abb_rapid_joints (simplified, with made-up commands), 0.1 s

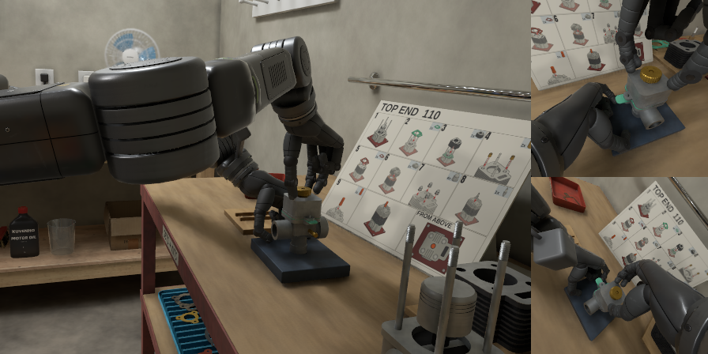R joints 111 17 -86 78 -96 64 -157, 603 38 135, 0 0 -100, 75 66 1, 43, tips 15 17 125, 24 75 125, 6 75 125, -10 40 66, -21 39 60. L joints 86 44 -79 106 49 -53 92, 594 80 30, 11 -57 -81, -98 -18 -1, 39, tips 15 -10 115, 15 -84 116, 6 -44 74, -10 -40 66, -21 -39 59. Torso joints 172. Base. Camera 390 -718 329, 19 96 -22, 98 -18 6
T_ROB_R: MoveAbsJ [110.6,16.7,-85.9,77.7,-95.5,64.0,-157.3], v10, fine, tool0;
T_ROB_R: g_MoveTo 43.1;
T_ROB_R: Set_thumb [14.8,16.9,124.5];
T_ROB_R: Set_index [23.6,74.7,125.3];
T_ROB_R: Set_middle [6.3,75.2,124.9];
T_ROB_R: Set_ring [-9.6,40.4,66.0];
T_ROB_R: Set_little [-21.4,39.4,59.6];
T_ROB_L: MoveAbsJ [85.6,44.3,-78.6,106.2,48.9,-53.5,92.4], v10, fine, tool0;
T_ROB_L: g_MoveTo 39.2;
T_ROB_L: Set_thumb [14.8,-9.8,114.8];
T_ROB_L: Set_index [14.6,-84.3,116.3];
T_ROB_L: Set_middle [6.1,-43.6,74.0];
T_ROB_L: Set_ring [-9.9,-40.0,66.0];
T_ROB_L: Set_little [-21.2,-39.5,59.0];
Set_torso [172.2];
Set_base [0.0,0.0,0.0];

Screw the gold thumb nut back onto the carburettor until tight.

T_ROB_R: MoveAbsJ [109.3,16.5,-84.0,75.2,-91.4,63.8,-167.8], v100, fine, tool0;
T_ROB_R: g_MoveTo 40.6;
T_ROB_R: Set_thumb [14.9,19.8,124.4];
T_ROB_R: Set_index [23.6,73.6,125.2];
T_ROB_R: Set_middle [6.3,74.1,124.8];
T_ROB_R: Set_ring [-10.6,40.4,66.0];
T_ROB_R: Set_little [-21.3,39.7,59.8];
T_ROB_L: MoveAbsJ [84.9,44.1,-79.1,106.0,47.9,-53.5,92.8], v100, fine, tool0;
T_ROB_L: g_MoveTo 40.4;
T_ROB_L: Set_thumb [9.6,-9.9,115.2];
T_ROB_L: Set_index [13.2,-86.1,116.6];
T_ROB_L: Set_middle [6.1,-43.6,74.2];
T_ROB_L: Set_ring [-10.1,-40.0,66.4];
T_ROB_L: Set_little [-21.6,-39.5,58.4];
Set_base [0.1,0.0,0.0];
